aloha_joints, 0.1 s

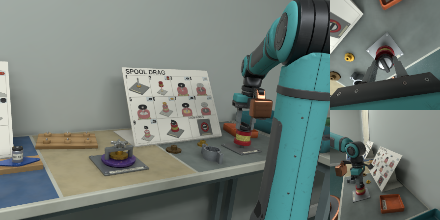R joints 31 -4 109 0 75 168, 533 -278 92, 1 0 -100, -32 -95 -1, 43. Camera -346 477 376, 88 -42 -22, -41 -91 10
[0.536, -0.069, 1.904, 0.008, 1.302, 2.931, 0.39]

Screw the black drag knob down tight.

[0.536, -0.069, 1.903, 0.008, 1.303, 2.930, 0.49]
